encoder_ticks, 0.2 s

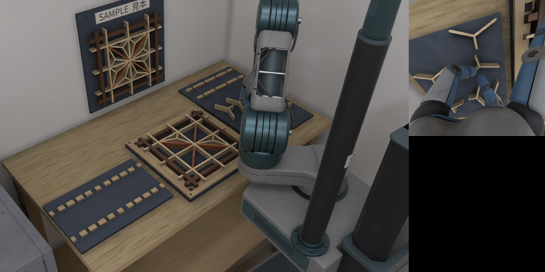R joints -50 93 24 111 0 45 -80, 435 -124 856, 0 0 -100, 80 60 0, 8, tips 0 -14 158, 129 0 133, 0 13 157, -126 0 136. Torso joints 560. Base. Camera -408 785 1759, 59 -49 -64, -60 -80 5
1479,3109,2323,3314,2047,2554,1142,8,0,-14,158,129,0,133,0,13,157,-126,0,136,560,0,0,2048

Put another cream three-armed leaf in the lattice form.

1478,3108,2327,3314,2047,2550,1142,8,0,-14,158,128,0,133,0,13,157,-125,0,136,560,0,0,2048
